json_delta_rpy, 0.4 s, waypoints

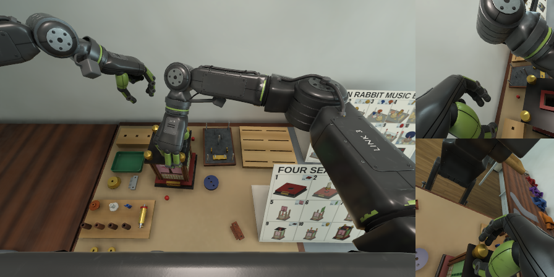R 355 84 216, -1 0 -100, -95 31 1, 31, tips 15 24 124, 23 70 125, 7 71 125, -10 40 66, -21 39 59. L 500 198 322, 1 -2 -100, -64 77 -2, 37, tips 15 -21 124, 24 -73 126, 6 -72 125, -10 -41 66, -21 -39 60. Base. Head 0 55. Camera 97 3 680, 57 0 -82, 0 -100 0

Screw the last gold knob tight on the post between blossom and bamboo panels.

{"right": {"position": {"x": 0.0, "y": -1.8, "z": 0.0}, "rotation": {"roll": 0.0, "pitch": -0.4, "yaw": 3.4}, "grip": 0.31, "thumb": {"thumb_x": 0.1, "thumb_y": -0.4, "thumb_z": 0.2}, "index": {"index_x": 0.2, "index_y": -0.3, "index_z": 1.2}, "middle": {"middle_x": -0.2, "middle_y": 0.0, "middle_z": 0.2}, "ring": {"ring_x": 0.0, "ring_y": 0.0, "ring_z": 0.9}, "little": {"little_x": -0.4, "little_y": 0.0, "little_z": 0.9}}, "left": {"position": {"x": -0.3, "y": -1.3, "z": 0.5}, "thumb": {"thumb_x": -0.1, "thumb_y": 0.3, "thumb_z": 0.0}, "index": {"index_x": 0.1, "index_y": -0.1, "index_z": 0.0}, "middle": {"middle_x": -0.2, "middle_y": 0.0, "middle_z": 0.0}, "ring": {"ring_x": 0.0, "ring_y": 0.0, "ring_z": -0.4}, "little": {"little_x": 0.2, "little_y": 0.1, "little_z": 0.0}}, "base": {"forward": 0.1, "left": 0.0, "turn_left": 0.0}, "head": {"pan": -0.2, "tilt": -0.1}}
